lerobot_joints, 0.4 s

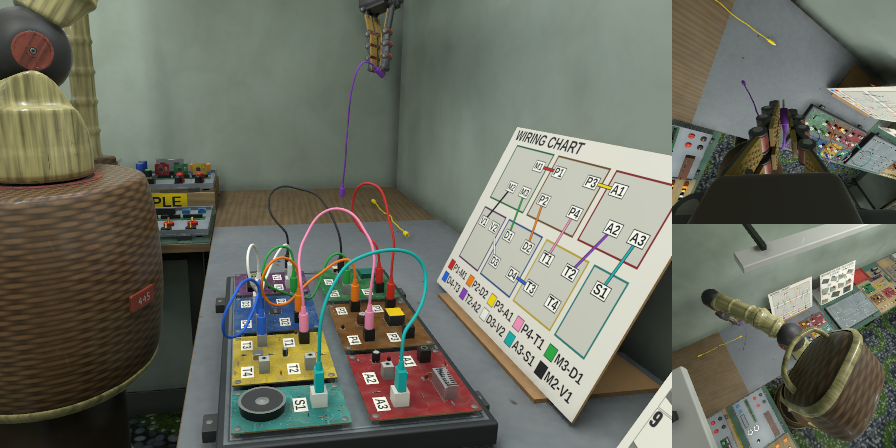R joints -53 33 7 65 -13 85 -2, 481 500 1188, 8 -27 -96, 84 -50 21, 11. Torso joints 260. Base. Camera 711 -701 1160, -25 93 -26, 96 26 1
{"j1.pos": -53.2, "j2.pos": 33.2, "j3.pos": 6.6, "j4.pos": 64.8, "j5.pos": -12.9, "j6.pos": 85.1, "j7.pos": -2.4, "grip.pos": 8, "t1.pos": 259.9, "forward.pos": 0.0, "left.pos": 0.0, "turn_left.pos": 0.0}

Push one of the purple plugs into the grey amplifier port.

{"j1.pos": -46.3, "j2.pos": 26.5, "j3.pos": 8.7, "j4.pos": 72.7, "j5.pos": -9.6, "j6.pos": 80.0, "j7.pos": -38.5, "grip.pos": 6, "t1.pos": 259.9, "forward.pos": 0.0, "left.pos": -0.1, "turn_left.pos": 0.0}
